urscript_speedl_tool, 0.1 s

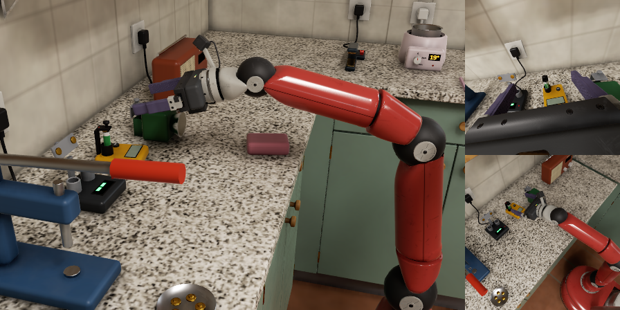R -164 360 964, -96 25 11, 11 0 99, 110. Camera 1415, 1 45 89, 100 -2 0

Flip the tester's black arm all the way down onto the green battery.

halt
